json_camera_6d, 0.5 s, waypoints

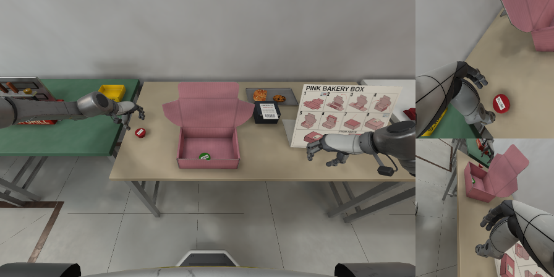R 407 77 646, 5 56 83, -82 -45 35, 43, tips 14 21 134, 26 81 136, 7 81 135, -11 43 71. L -350 -78 864, -6 56 83, -50 70 -51, 66, tips 12 -10 134, 25 -92 136, 7 -92 136, -11 -43 71. Base. Head 0 52. Camera 733, 0 -61 -79
{"right": {"position": [0.407, 0.077, 0.646], "rotation": [-0.569, 0.698, -0.436, -0.821, -0.448, 0.354], "gripper": 0.043, "thumb": [0.014, 0.021, 0.134], "index": [0.026, 0.081, 0.136], "middle": [0.007, 0.081, 0.135], "ring": [-0.011, 0.043, 0.071]}, "left": {"position": [-0.350, -0.078, 0.864], "rotation": [0.866, 0.440, -0.240, -0.498, 0.701, -0.511], "gripper": 0.066, "thumb": [0.012, -0.010, 0.134], "index": [0.025, -0.092, 0.136], "middle": [0.007, -0.092, 0.136], "ring": [-0.011, -0.043, 0.071]}, "base": [0.000, 0.000, 0.000], "head": [0.000, 0.906]}

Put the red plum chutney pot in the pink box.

{"right": {"position": [0.408, 0.078, 0.646], "rotation": [-0.569, 0.697, -0.436, -0.821, -0.449, 0.353], "gripper": 0.044, "thumb": [0.014, 0.022, 0.134], "index": [0.026, 0.081, 0.136], "middle": [0.007, 0.081, 0.135], "ring": [-0.011, 0.043, 0.072]}, "left": {"position": [-0.348, -0.030, 0.926], "rotation": [0.864, 0.444, -0.237, -0.500, 0.701, -0.509], "gripper": 0.066, "thumb": [0.012, -0.010, 0.134], "index": [0.025, -0.092, 0.136], "middle": [0.007, -0.092, 0.136], "ring": [-0.011, -0.043, 0.071]}, "base": [0.000, 0.000, 0.000], "head": [-0.001, 0.906]}
